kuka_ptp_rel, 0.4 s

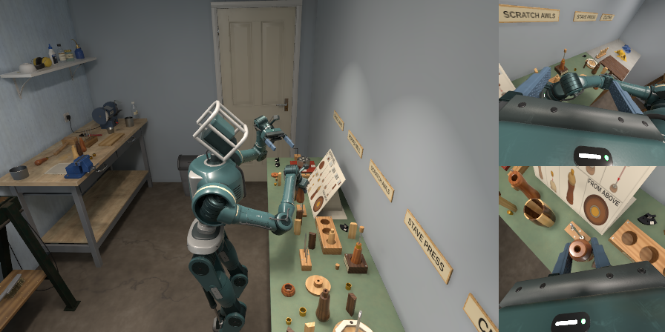R joints 64 -8 -62 85 -136 83 23, 460 201 203, 33 48 -81, 82 -58 -1, 34. L joints 61 53 -2 135 -80 81 27, 348 153 482, 53 -77 -35, -79 -60 12, 110. Torso joints 461. Base. Camera 254 -1254 1076, -5 89 -45, 100 4 -2

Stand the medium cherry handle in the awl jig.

R: PTP_REL {A1 0.77, A2 3.23, A3 1.58, A4 -11.11, A5 -0.67, A6 -6.85, A7 -3.61}
R: GRIP(0.5)
L: PTP_REL {A1 -0.04, A2 0.02, A3 0.06, A4 0.01, A5 0.03, A6 0.00, A7 -0.02}
